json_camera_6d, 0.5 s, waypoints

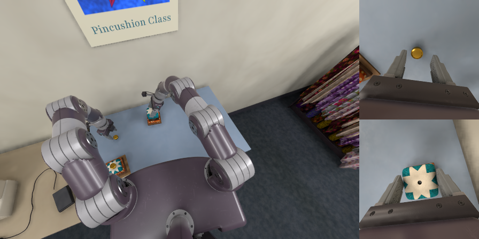R -195 -59 931, -48 53 70, -21 -84 50, 75. L -445 95 903, 0 50 87, 14 -86 50, 54. Base. Camera 881, 0 -51 -86
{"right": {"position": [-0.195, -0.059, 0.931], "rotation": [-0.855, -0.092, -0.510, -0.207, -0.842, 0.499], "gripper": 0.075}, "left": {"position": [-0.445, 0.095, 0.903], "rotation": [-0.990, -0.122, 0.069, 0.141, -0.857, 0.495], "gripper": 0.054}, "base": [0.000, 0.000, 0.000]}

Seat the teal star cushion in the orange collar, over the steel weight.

{"right": {"position": [-0.197, -0.057, 0.937], "rotation": [-0.851, -0.096, -0.516, -0.207, -0.843, 0.497], "gripper": 0.065}, "left": {"position": [-0.445, 0.095, 0.903], "rotation": [-0.990, -0.123, 0.069, 0.141, -0.857, 0.495], "gripper": 0.054}, "base": [0.000, 0.000, 0.000]}
